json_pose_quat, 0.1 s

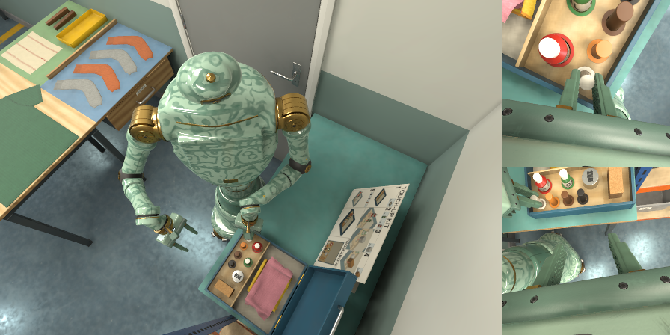R 365 -167 218, 26 46 -85, 88 -48 0, 60. L 327 50 59, 33 -11 -94, -35 -94 -1, 19. Base. Camera 598 119 1288, -44 -3 -90, 6 100 -6
{"right": {"position": [0.365, -0.167, 0.218], "rotation": [0.140, -0.827, -0.490, -0.237], "gripper": 0.060}, "left": {"position": [0.327, 0.050, 0.059], "rotation": [0.024, 0.969, -0.176, 0.172], "gripper": 0.019}, "base": [0.000, 0.000, 0.000]}

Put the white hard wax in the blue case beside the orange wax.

{"left": {"position": [0.326, 0.050, 0.058], "gripper": 0.016}}
